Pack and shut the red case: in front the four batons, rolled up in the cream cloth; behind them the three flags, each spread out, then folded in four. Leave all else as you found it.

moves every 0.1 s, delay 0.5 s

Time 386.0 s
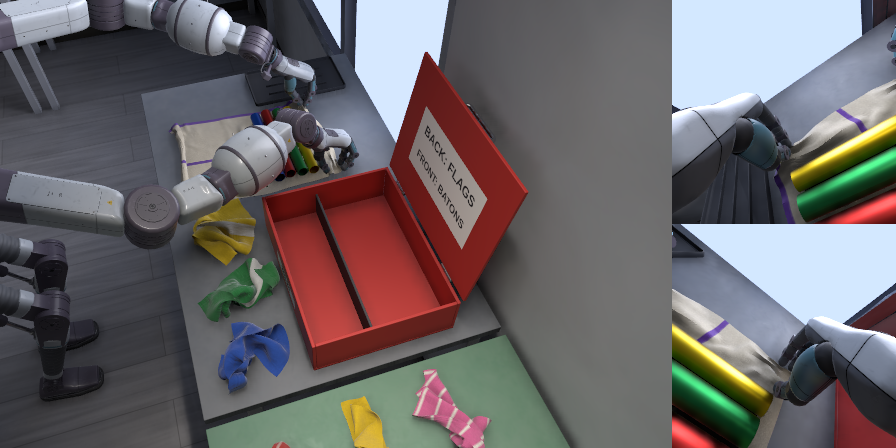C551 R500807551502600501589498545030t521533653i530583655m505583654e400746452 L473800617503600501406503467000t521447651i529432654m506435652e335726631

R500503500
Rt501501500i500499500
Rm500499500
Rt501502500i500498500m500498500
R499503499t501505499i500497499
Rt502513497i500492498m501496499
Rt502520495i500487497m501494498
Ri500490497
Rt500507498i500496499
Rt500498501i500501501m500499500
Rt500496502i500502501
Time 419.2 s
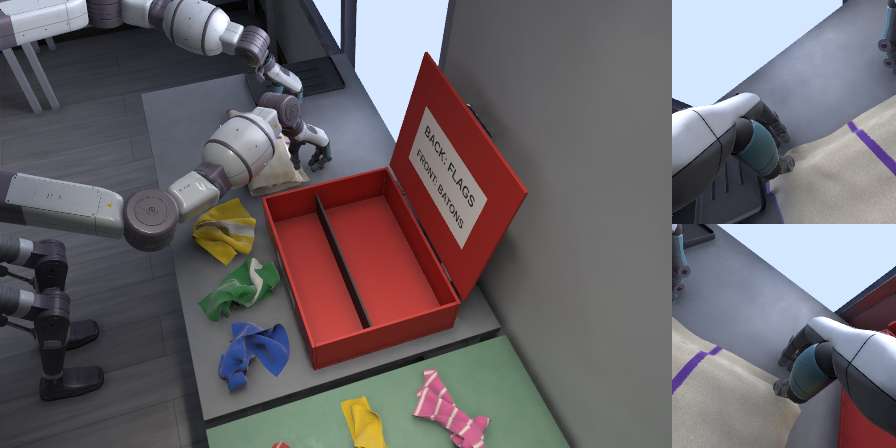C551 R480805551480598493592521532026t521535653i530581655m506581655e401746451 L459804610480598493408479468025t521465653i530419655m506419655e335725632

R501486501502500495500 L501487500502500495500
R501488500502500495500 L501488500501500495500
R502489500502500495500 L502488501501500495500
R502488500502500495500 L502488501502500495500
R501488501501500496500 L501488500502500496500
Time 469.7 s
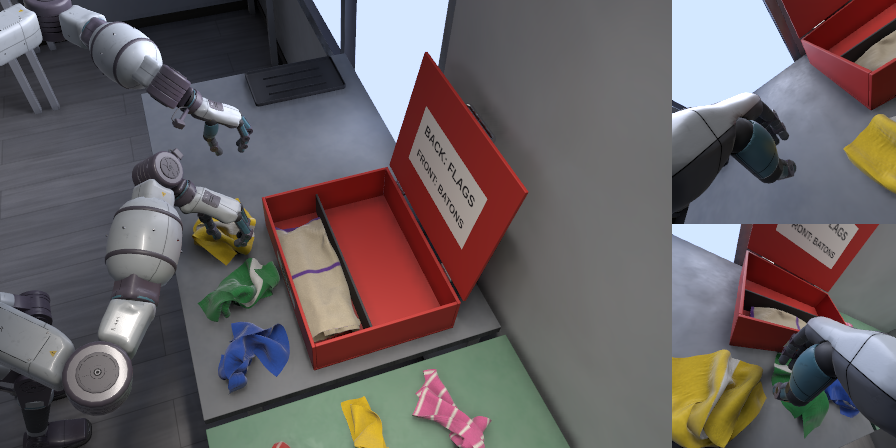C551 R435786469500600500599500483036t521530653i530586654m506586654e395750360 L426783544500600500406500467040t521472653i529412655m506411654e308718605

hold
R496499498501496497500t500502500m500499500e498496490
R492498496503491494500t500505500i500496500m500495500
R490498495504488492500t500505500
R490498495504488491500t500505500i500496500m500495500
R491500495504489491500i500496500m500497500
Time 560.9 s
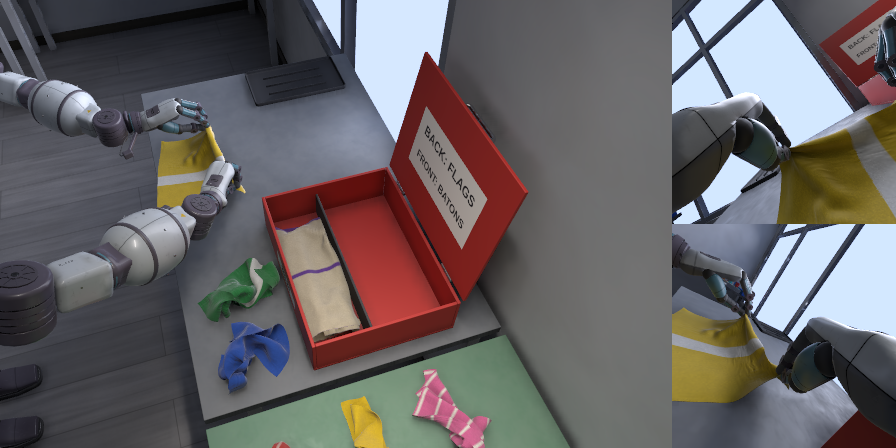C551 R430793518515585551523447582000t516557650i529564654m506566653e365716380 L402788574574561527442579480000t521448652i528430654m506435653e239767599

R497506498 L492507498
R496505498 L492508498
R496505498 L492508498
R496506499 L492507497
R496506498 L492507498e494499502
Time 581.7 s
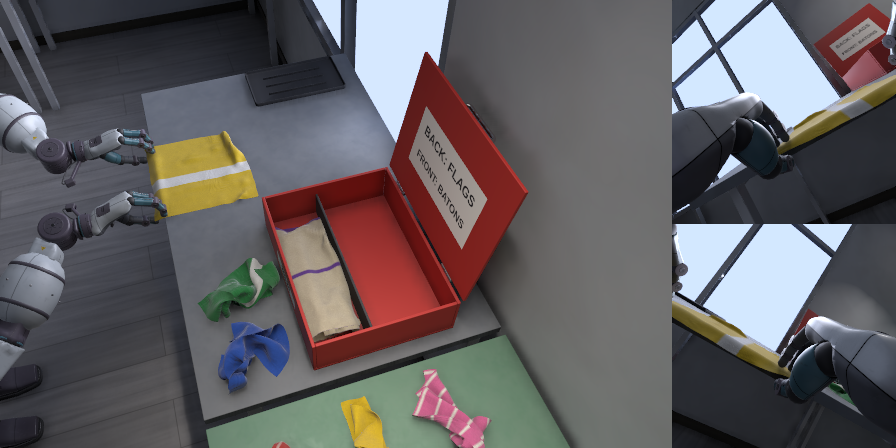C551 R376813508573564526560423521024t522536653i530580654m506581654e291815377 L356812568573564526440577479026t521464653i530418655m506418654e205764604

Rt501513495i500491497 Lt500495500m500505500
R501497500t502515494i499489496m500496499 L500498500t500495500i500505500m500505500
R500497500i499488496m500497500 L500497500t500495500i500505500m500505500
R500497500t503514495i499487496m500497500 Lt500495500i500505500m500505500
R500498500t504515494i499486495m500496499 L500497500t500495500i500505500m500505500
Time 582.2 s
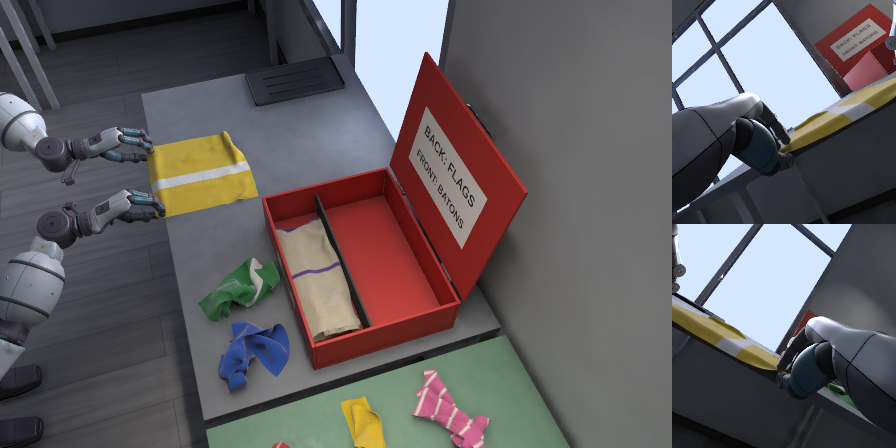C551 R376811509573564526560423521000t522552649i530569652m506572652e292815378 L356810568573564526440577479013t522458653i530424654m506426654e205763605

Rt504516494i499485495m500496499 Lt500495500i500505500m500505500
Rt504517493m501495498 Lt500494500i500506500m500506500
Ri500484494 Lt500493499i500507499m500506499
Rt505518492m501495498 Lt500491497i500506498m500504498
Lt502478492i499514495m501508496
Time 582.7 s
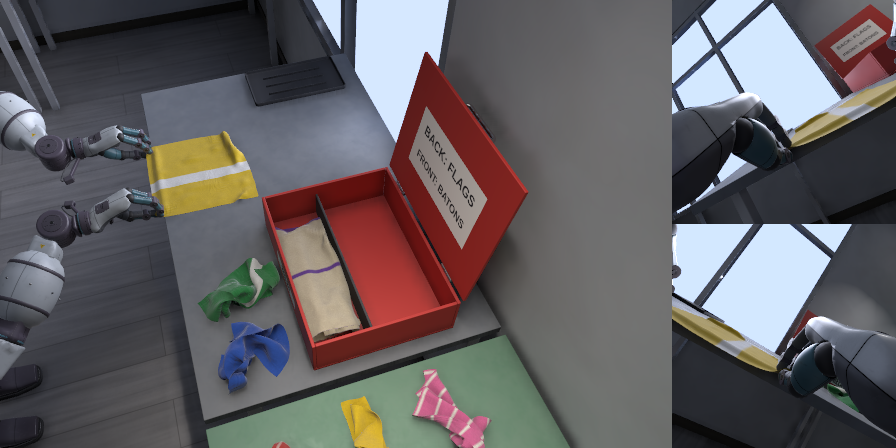C551 R377810508573564526560423521000t520554649i530568653m506568652e292815378 L356809568573564526440577479000t522452654i530431655m506433655e205763605

Lt503467487i499521491m501511494
Rt504519492m500495498 Lt504463485i499524490m501512494
hold
Ri499484493 Lt505473487i495519491m501508496
Rt504519492m500494498 Li499521490
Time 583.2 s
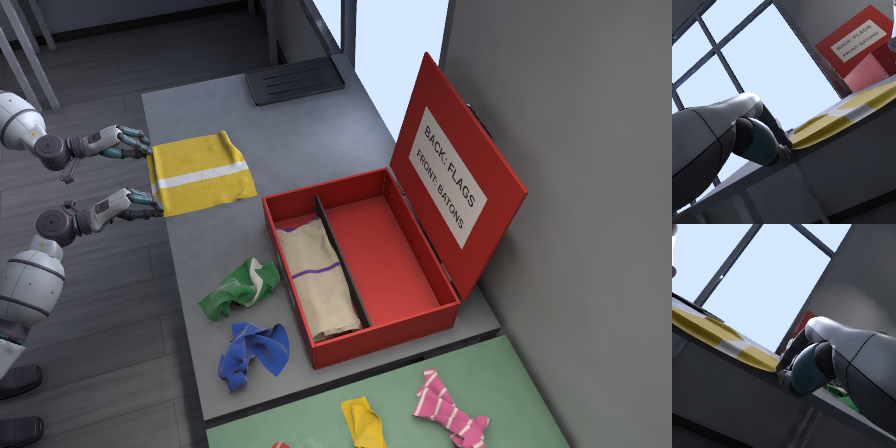C551 R377810509573564526560423521000t520554649i530567653m507568652e292815378 L356808568573564526440577479000t522452655i530434656m506437655e205762605

hold
Rt504519492
Rt504520492 Lt507474488
hold
Ri497483493m500494498
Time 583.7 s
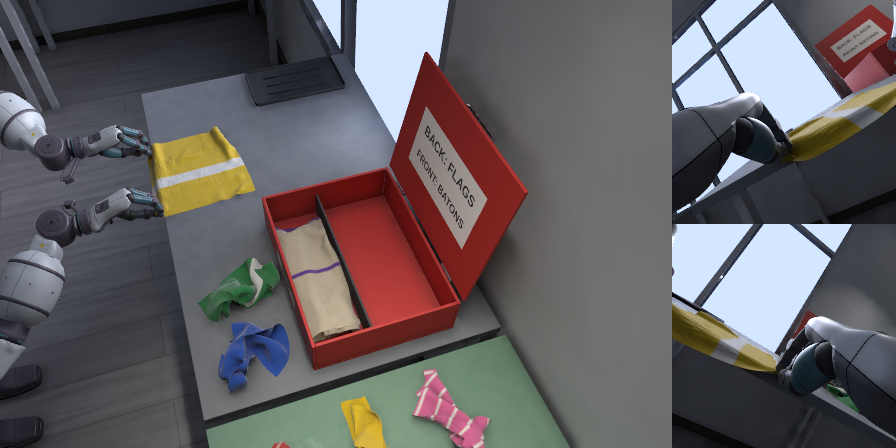C551 R377810509573564526560423521000t521555650i531567653m506566652e292815378 L356809568573564526440577479000t518442652i530437655m505439654e205762605

Rm500494497
Rt504520491
Ri500482492m501494497
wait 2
L496500499t507476489i499520491m502508496
L491499498t505490495i500506497m501500498e496494503
L488499497t503511500i500496498m500489501e495492504
L489498497t503518502i500487500m499485501
L489499497t503519503i500487501m500486502
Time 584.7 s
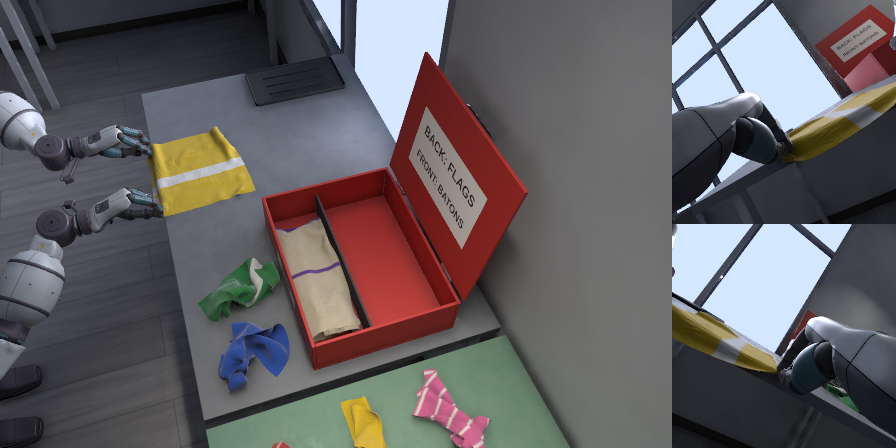C551 R377810509573564526560423521000t519555650i529567654m506566652e292815378 L356809568573564526440577479000t518442652i530436655m505439654e205762605

L490499497t502506502i499498501m501499500
L491502498500500499500t500502500i499501500m501501500
L493505498501500498500t500503500i499498499m501498500
L494508499501500497500t500508500i500492500m500492500
L494508499501500497500t500510500i500490500m500490500
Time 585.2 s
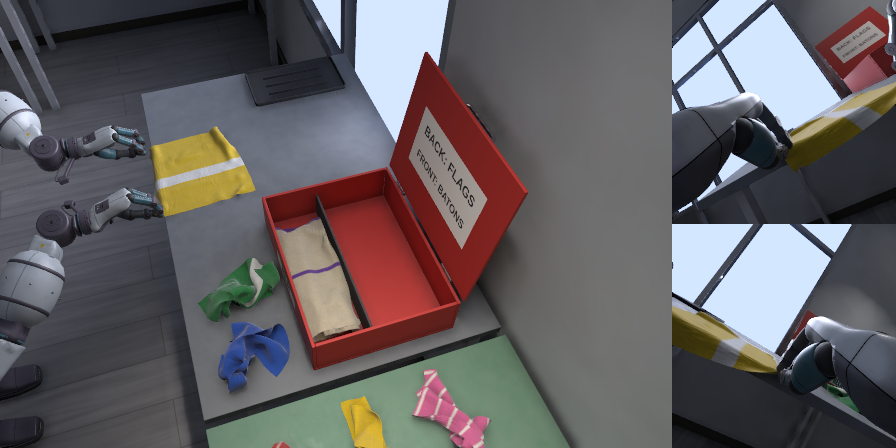C551 R377810509573564526560423521000t519555650i529567654m506566653e292815378 L351808567573564526440577479005t521453652i531428654m505427654e202760606

L494507499501500497500t500510500i500491500m500491500
L494507499501500497500m500494500
L494508499
L495507499501500498500t500501500
L497504499
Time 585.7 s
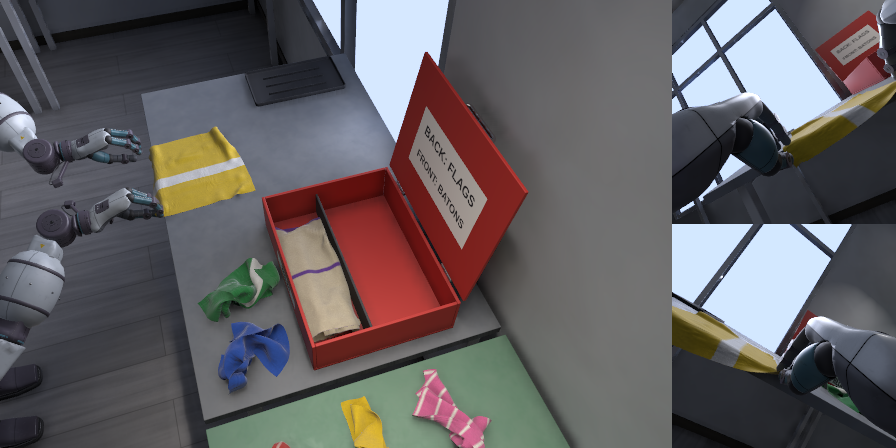C551 R377810509573564526560423521000t519555650i529567654m506566653e292815378 L348810566575561526442579480020t522462653i530421655m506421655e200761606

hold
hold
hold
hold
hold
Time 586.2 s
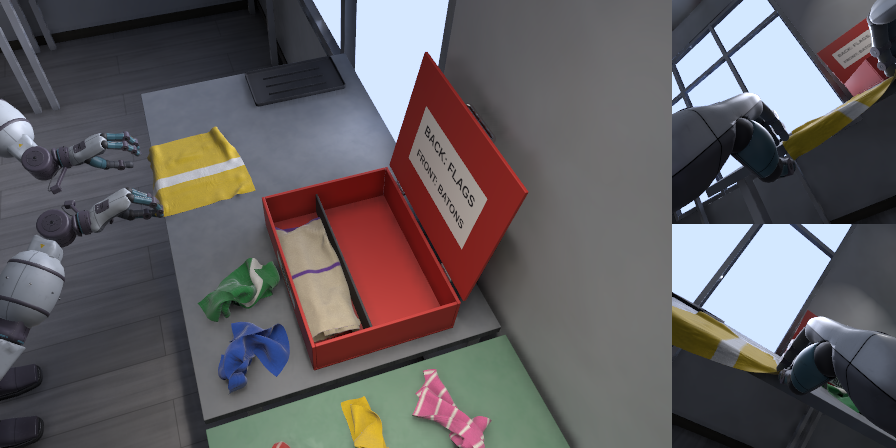C551 R377810509573564526560423521000t519555650i529567654m506566653e292815378 L345813565577558527446582481036t521470653i530414655m506414655e198763604

hold
L502502500501500497500t500503500i500497500m500497500
L505503501502500495500t500501500i500498500m500499500
L506505501502500494500t500505500i500496500m500496500
L506503500502500494500t500501500i500499500m500499500
L506504500502500494500t500504500i500496500m500496500
L506503500502500493500t500501500i500499500m500499500
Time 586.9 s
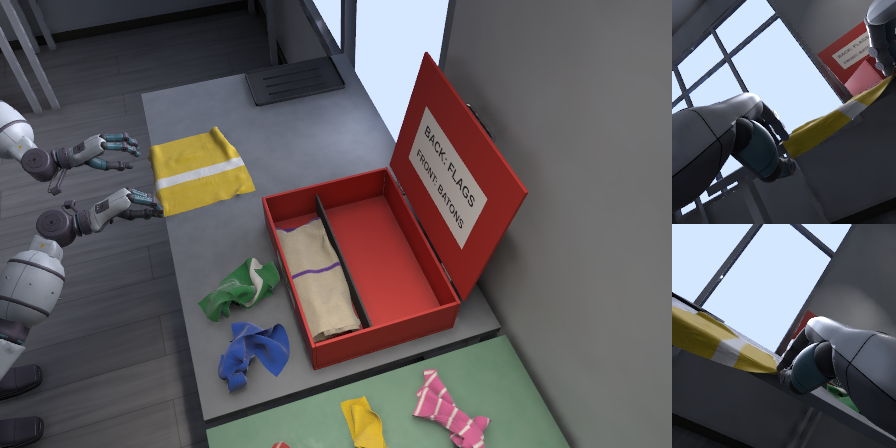C551 R377810509573564526560423521000t519555650i529567654m506566653e292815378 L345813565577557527446582481036t521470653i530414655m506414655e199763604

L506504501502500493500t500504500i500496500m500496500
L506504500502500494500t500501500i500499500m500499500
L506504499502500494500t500504500i500496500m500496500
L506503500502500494500t500507500i500494500m500494500
L508502501i500494500m500494500
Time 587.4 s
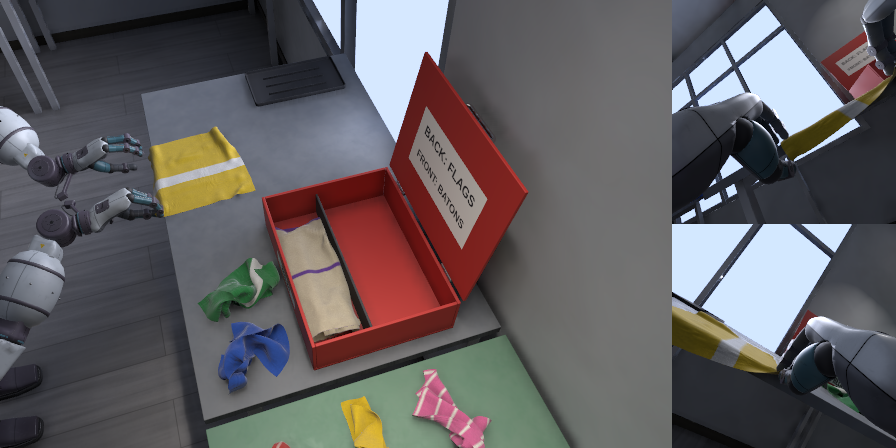C551 R377810509573564526560423521000t519555650i529567654m506566653e292815378 L348815565583548529455588484045t521474653i530409655m506409655e201769601

L511500504501500499500e509502499
L513499505e510500500
L513499505
L513500504
L513499504
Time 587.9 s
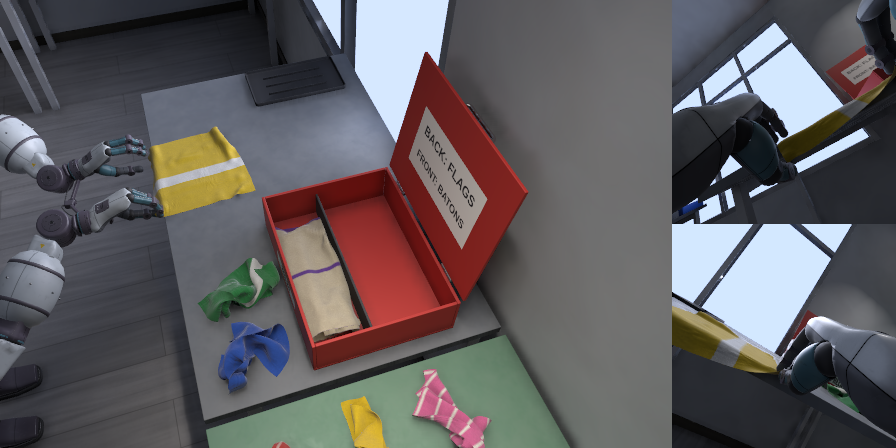C551 R377810509573564526560423521000t519555650i529567654m506566653e292815378 L351816566587538531464593487057t521481653i530403655m506403655e203775597

L513500504
L512499505
L508497503
L504495501
L501494500
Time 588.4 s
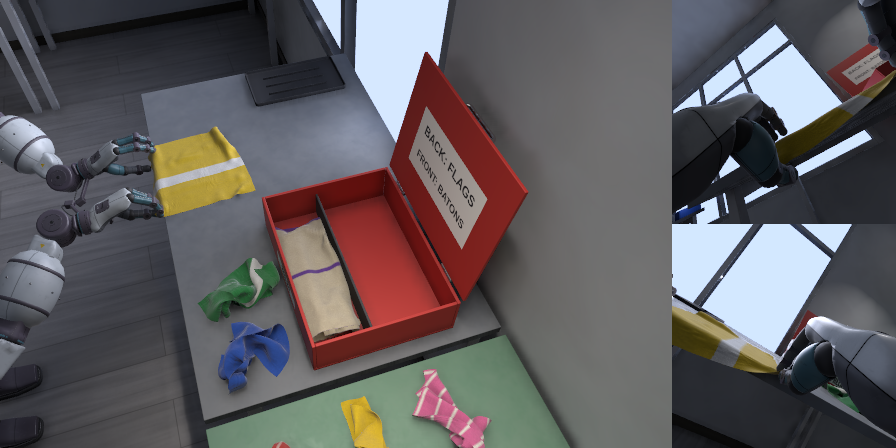C551 R377810509573564525560423521000t519555650i529567654m506566653e292815378 L358816568587537531465593488061t521483653i530401655m506401655e208776597

L500494500
L500494500
L500495500
L500496501
hold
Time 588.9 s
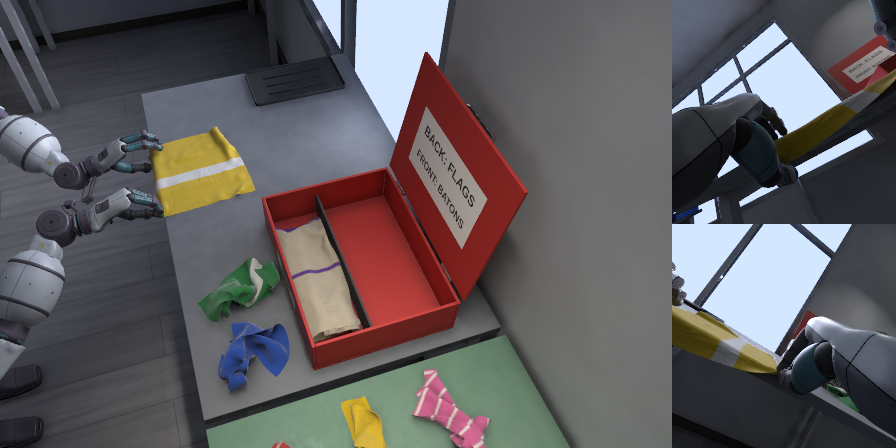C551 R377810509573564526560423521000t519555650i529567654m506566653e292815378 L362815569587538531464593488061t521483653i530401655m506401655e210776597

hold
hold
L498500499i500501500m500501500
L495499498t500499500
L493499497
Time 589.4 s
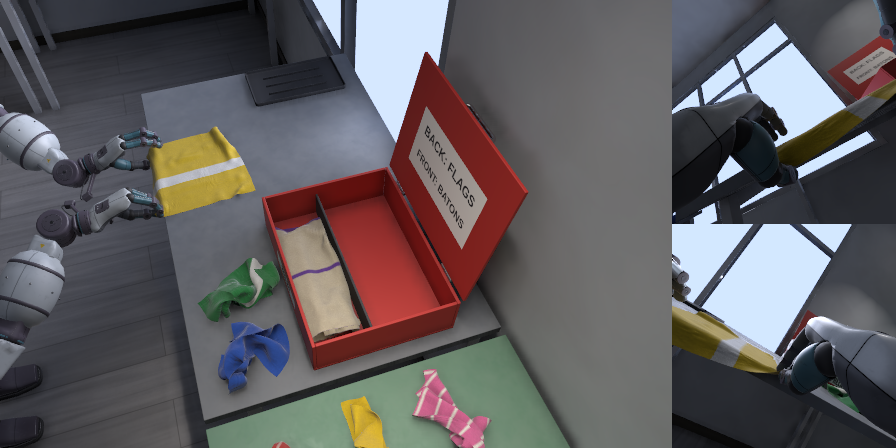C551 R377810509573564526560423521000t519555650i529567654m506566653e292815378 L362812569587538531464593488061t521483653i530401655m506401655e209775597

L493499498t500498500i500501500m500501500
L493499497i500501500
L493499497i500502500m500502500e498496503
L494498497t500497500
L495497499t501492499i500505499m500503499
L496496499t500498500i500502500m500502500
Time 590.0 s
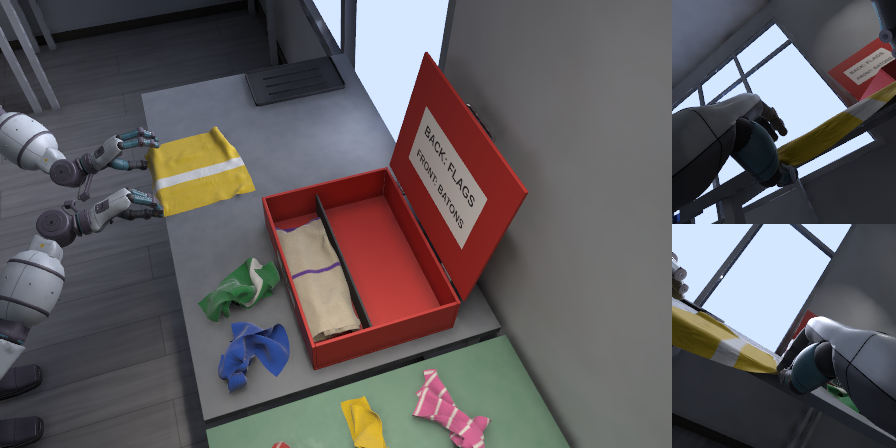C551 R377810509573564526560423521000t519555650i529567654m506566653e292815378 L359812569587538531464593488060t521482653i530402655m506402655e208774598

L495496499t500496500i500504500m500503500
L496495498t500501500i500500501m500501500
L496496498t500497500i500502500m500501500
L496496498t501490499i500507499m500504499
L496496499t500499500i500503500m500503500
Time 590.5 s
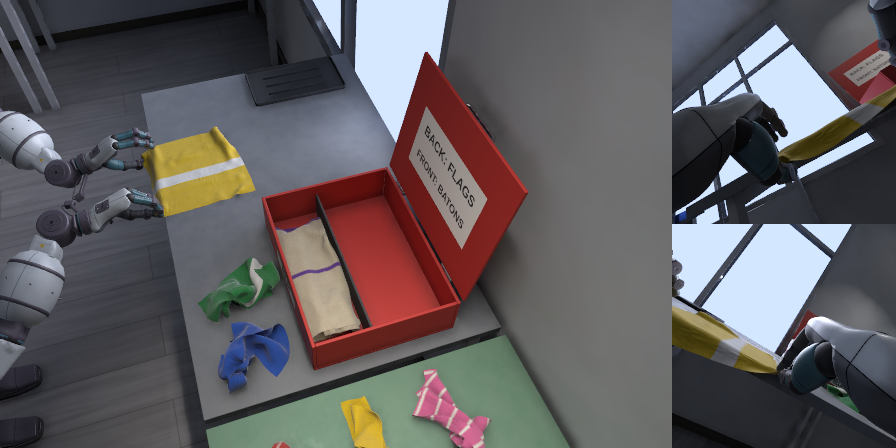C551 R377810509573564526560423521000t519555650i529567654m506566653e292815378 L357811568587538531464593488050t522476653i530406654m506405654e206773599

L497495499t500498500i500502500
L497495499t500494499i500505499m500503500
L497495499t499500500i500501500m500502500
L497495500t500498500i500502500
Lt499504501i500498501m500501500
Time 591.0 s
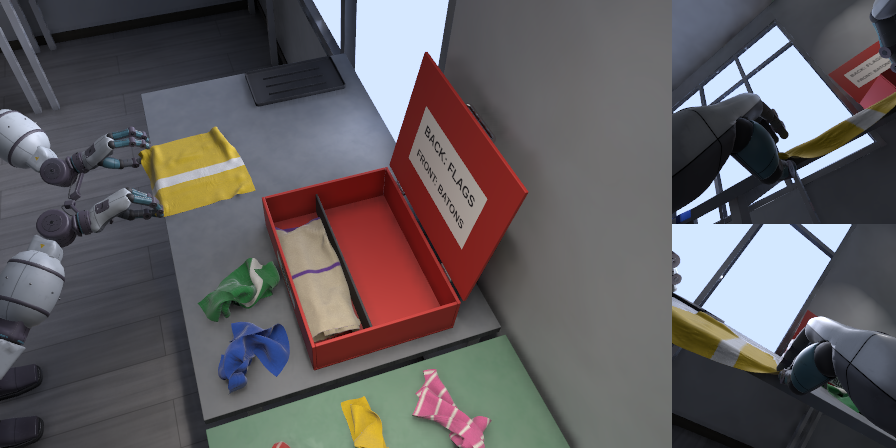C551 R377810509573564526560423521000t519555650i529567654m506566653e292815378 L354809567587538531464593488040t522471653i530412654m506409654e205771600

hold
hold
Lt500501500
hold
Lt500498500i500502500m500502500
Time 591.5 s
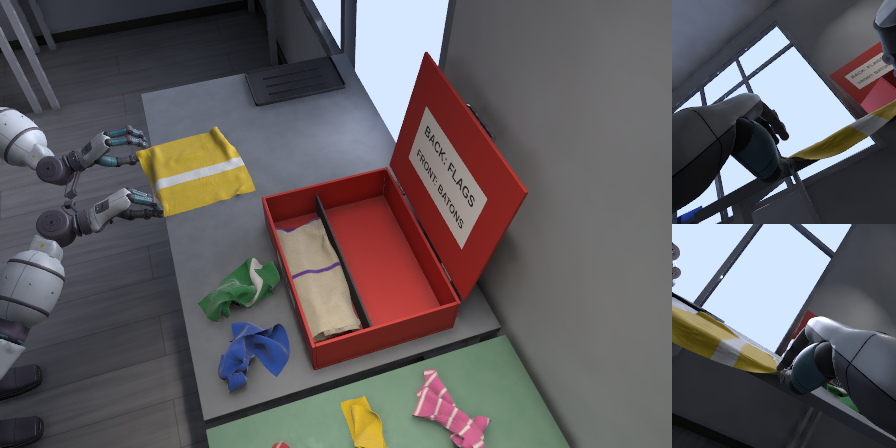C551 R377810509573564526560423521000t519555650i529567654m506566653e292815378 L353806566587538531464593488037t522470653i530413654m506411654e203770601

L500501500t500494499i500504499m500501500
L500502499500500501500t500499500i500502500
L500503499t500497500i500503500m500503500
L500502500499500501500t500497500i500504500m500504500
L499503500499500501500m500504500
L499502500t500497500i500505500m500504500
L499503500500500502500t500497500m500504500
